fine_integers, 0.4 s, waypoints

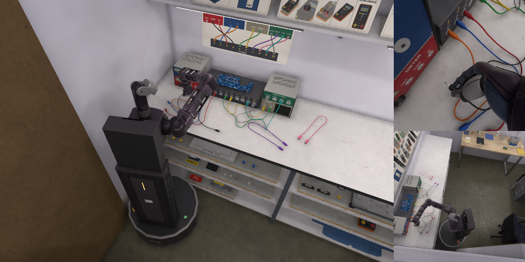R 558 -86 859, 31 53 -79, -23 -76 -61, 7, tips 13 28 105, 19 48 106, 3 47 106, -11 41 103, -23 41 92. Base. Camera -845 -472 2125, 64 14 -76, 19 -98 -3
55808,-8634,85909,-24654,4200,-3054,660,1336,2815,10511,1862,4794,10644,271,4676,10607,-1082,4052,10290,-2348,4096,9212,0,0,0

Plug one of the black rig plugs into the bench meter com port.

56454,-8997,84747,-24543,4404,-3156,0,1462,4928,9755,1719,3373,10165,345,3967,10288,-1073,3810,10169,-2348,3996,9212,-6,-9,-1
